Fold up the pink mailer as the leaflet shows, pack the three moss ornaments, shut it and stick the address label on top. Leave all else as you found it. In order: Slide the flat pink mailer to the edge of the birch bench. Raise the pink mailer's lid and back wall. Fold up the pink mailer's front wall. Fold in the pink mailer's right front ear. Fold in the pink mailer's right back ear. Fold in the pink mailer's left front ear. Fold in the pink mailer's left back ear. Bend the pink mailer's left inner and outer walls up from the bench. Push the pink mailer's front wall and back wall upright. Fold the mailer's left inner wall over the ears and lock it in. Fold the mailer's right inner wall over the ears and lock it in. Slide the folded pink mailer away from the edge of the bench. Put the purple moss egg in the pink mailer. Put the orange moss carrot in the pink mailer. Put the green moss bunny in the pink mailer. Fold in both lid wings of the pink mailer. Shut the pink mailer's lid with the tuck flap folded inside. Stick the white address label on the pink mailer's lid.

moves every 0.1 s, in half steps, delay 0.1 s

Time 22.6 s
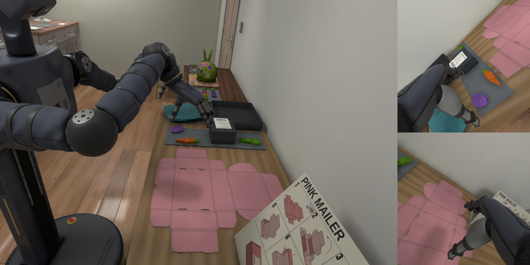C530 R502590427500600500600500491096t515488623i521606624m504606625r487607622l472604602e454565355 L479611522500600500400500509096t515512623i521394624m504394625r487393622l472396602e407617557

hold
B500500503
B500500512
B500500525
B500500537
R500500506 L498500504 B500500547
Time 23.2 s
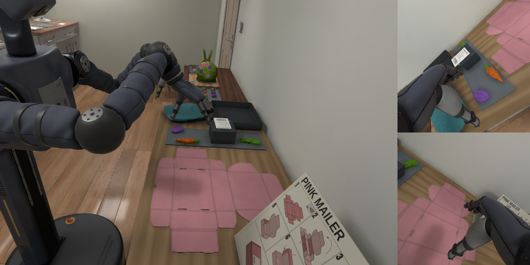C530 R502590434500600500600500496096t515488623i521606624m504606625r487607622l472604602e457565358 L475611527500600500400500504096t515512623i521394624m504394625r487393622l472396602e403617558

L498500504 B500500556
L498500502 B500500564
B500500569
B500500573
R498498502 B500500575
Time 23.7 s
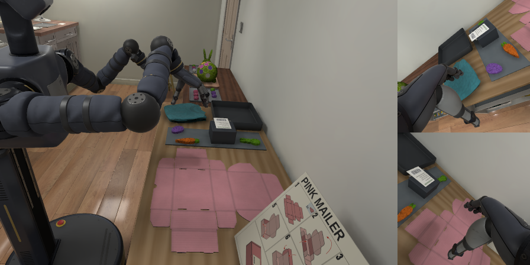C530 R499590467500600500598500520096t515488623i521606624m504606625r487607622l472604602e472565381 L450611551500600500402500480096t515512623i521394624m504394625r487393622l472396602e374618564

B500500576
L498500500 B500500574
B500500571
R500500498 B500500565
B500500557
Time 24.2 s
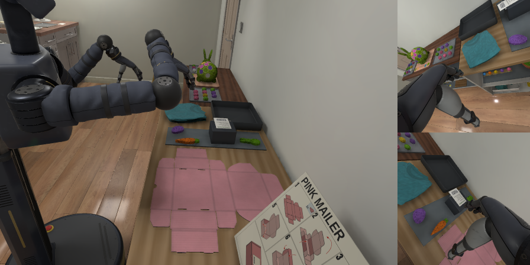C530 R484590504500600500589500546096t515488623i521606624m504606625r487607622l472604602e483565415 L414611571500600500411500454096t515512623i521394624m504394625r487393622l472396602e338618562

L502498498 B500500548
R502500496 B500500538
B500500527
L502500498 B500500516
R502500496 L504500498 B498500505
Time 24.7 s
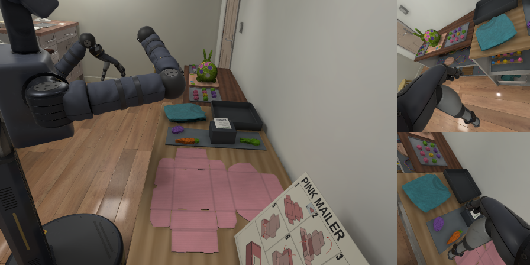C530 R473590522500600500581500559096t515488623i521606624m504606625r487607622l472604602e485565435 L393611577500600500419500441096t515512623i521394624m504394625r487393622l472396602e316618556

B489500500
B474500499
B461500499
B451500500
B444500500
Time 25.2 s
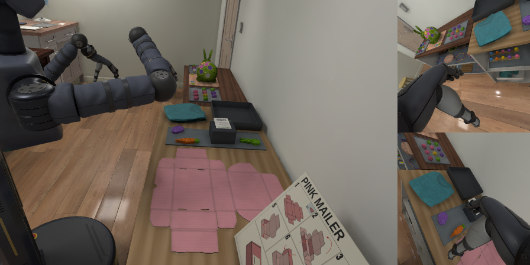C530 R463590514500600500580500560096t515488623i521606624m504606625r487607622l472604602e477565430 L383611570500600500420500440096t515512623i521394624m504394625r487393622l472396602e307617550

B443500500
B446500500
B453500500
B464500500
B478500500
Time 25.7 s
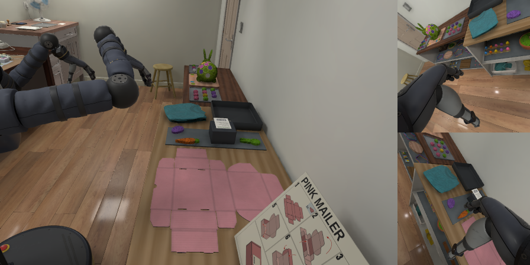C530 R438589496500600500580500560096t515488623i521606624m504606625r487607622l472604602e453565412 L359611552500600500420500440096t515512623i521394624m504394625r487393622l472396602e284617532

B491500499
B499500492
B501500479
R502500498 B501500465
L500496494 B500500453
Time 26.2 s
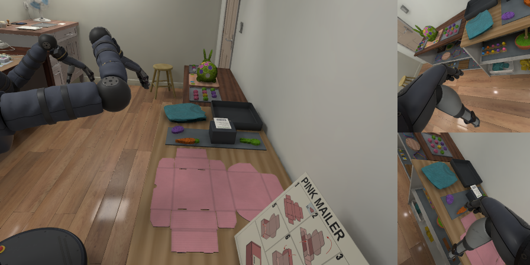C530 R440590491500600500583500556096t515488623i521606624m504606625r487607622l472604602e448565405 L362611549500600500417500444096t515512623i521394624m504394625r487393622l472396602e282618530

B500500443
R502500498 L504500498 B500500435
R502500498 B500500430
B500500427
B500500427
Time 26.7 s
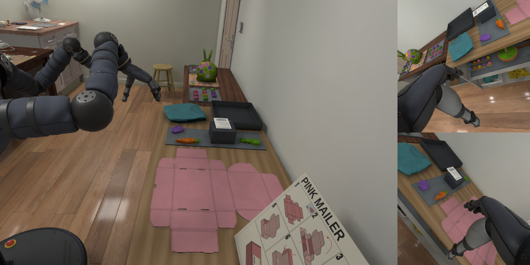C530 R456590461500600500594500535096t515488623i521606624m504606625r487607622l472604602e444565378 L395611536500600500406500465096t515512623i521394624m504394625r487393622l472396602e311617537

B500500429
R500500500 B500500435
B500500442
B500500451
B500500463
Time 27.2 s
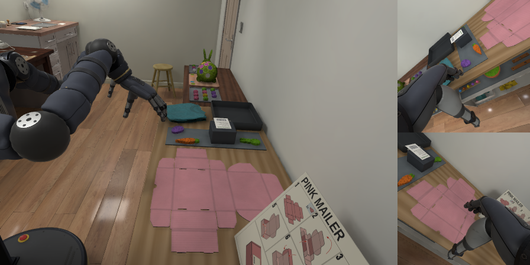C530 R464590429500600500599500512096t515488623i521606624m504606625r487607622l472604602e432565348 L422611517500600500401500488096t515512623i521394624m504394625r487393622l472396602e344617536

R498500502 L498500502 B500500476
R498500504 L498500504 B500500489
R500500506 L498500504
hold
hold
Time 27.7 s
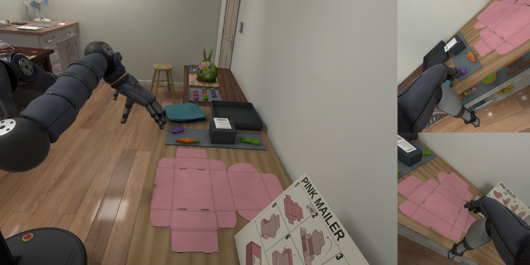C530 R465590418500600500600500504096t515488623i521606624m504606625r487607622l472604602e427565340 L431611509500600500400500496096t515512623i521394624m504394625r487393622l472396602e355617534

hold
hold
hold
R498502506504500504500
R495506510509500509500
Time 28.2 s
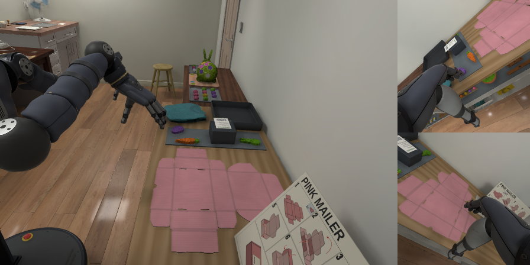C530 R465590418500600500600500504096t515488623i521606624m504606625r487607622l472604602e427565340 L430611509500600500400500496096t515512623i521394624m504394625r487393622l472396602e354617534

R493508514515502511500
R489510519519504515500e500514496
R484512525525504522500e500514496
R482510531530504526500e500522496
R482508535534506530500e500526496
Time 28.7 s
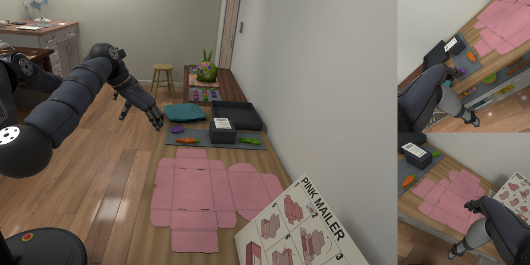C530 R462592425484597518599516503096t515488623i521606624m504606625r487607622l472604602e428568340 L430611509500600500400500496096t515512623i521394624m504394625r487393622l472396602e354617534

R479504539540508537500e500532496
R477494543545512543500e500532498
R479486543549514547500e498538496
R483474541553516552500e498540498
R487464537556520560500e496544496
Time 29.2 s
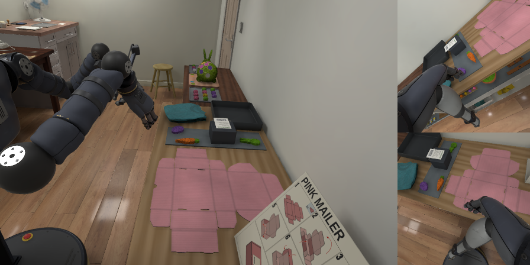C530 R455590438454568557585551508096t515488623i521606624m504606625r487607622l472604602e428577340 L430611509500600500400500496096t515512623i521394624m504394625r487393622l472396602e354617534

R496452532558522566500e494546496
R511438521561524570500e492550495
R526430508563526576500e490550493
R545426489565526584500e486556493
R566424468566526591500e484558495
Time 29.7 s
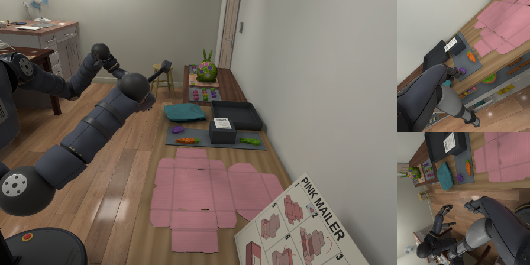C530 R457571445451489586540585533096t515488623i521606624m504606625r487607622l472604602e426590338 L430611509500600500400500496096t515512623i521394624m504394625r487393622l472396602e354617534

R590430446568526595500e480558495
R610444421572526599500e478558493
R623466396573524603500e475558490
R635494375573520603500e472558492
R635524363575518601500e472554492
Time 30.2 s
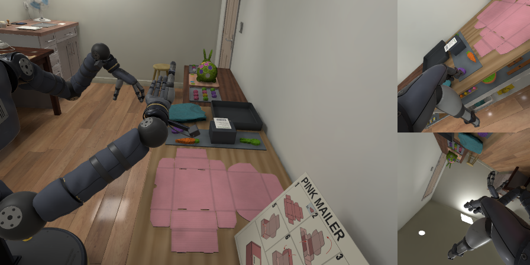C530 R489553423520420557480554582096t515488623i521606624m504606625r487607622l472604602e420605336 L430611509500600500400500496096t515512623i521394624m504394625r487393622l472396602e354617534

R630552358576514599500e472548492
R617574364572510593500e476538492
R600588378569508583500e480530495
R583592399563508576500e484522495
R569592424557504570500e490510495
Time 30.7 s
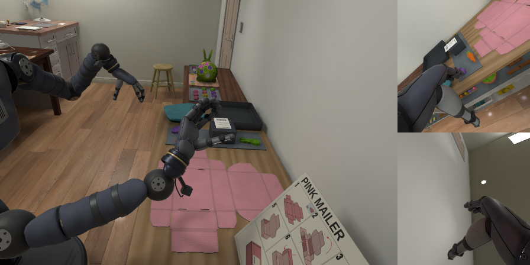C530 R525572385587452504478468592096t515488623i521606624m504606625r487607622l472604602e414616334 L430611509500600500400500496096t515512623i521394624m504394625r487393622l472396602e354617534

R555586450550502561500e498500496
R544576471540500555500e502494496
R535566486535498550500e506486494
R528562498531496546500e510482495
R522558505525496544500e512478495
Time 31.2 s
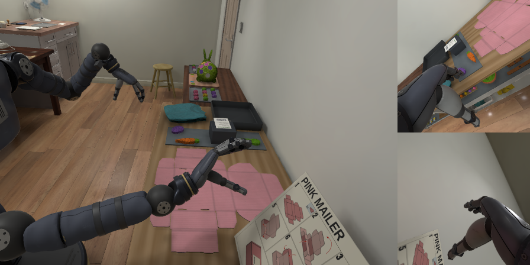C530 R539596374600507495509429570096t515488623i521606624m504606625r487607622l472604602e414615332 L430611509500600500400500496096t515512623i521394624m504394625r487393622l472396602e354617534

R517554509523496544500e512476495
R511550511521494542500
R507550509519494539500
R504546506518494537500
R500544506518494537500
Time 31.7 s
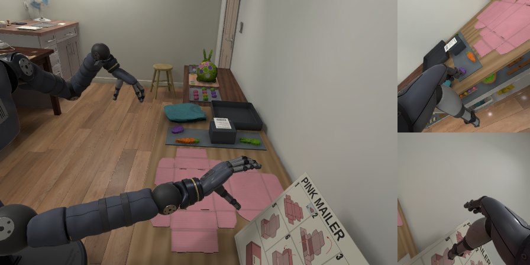C530 R542613377589545505535425556096t515488623i521606624m504606625r487607622l472604602e417609331 L430611509500600500400500496096t515512623i521394624m504394625r487393622l472396602e354617534

R496540506518496535500e506480494
R492536505516496531500e506488498
R491532507514496529500e506486498
R492524503512496527500e506482496
R490524501512496525500e504484496
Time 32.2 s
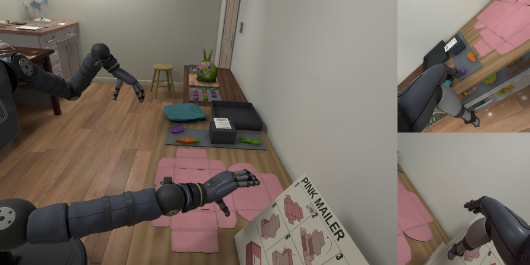C530 R540624379570569517556432548096t515488623i521606624m504606625r487607622l472604602e419603330 L430611509500600500400500496096t515512623i521394624m504394625r487393622l472396602e354617534

R490518501513496521500e504484496
R490516501511498519500e504488496
R492512499509498517500e504490498
R494508500509498515500e502490498
R494506502507498511500e502490498
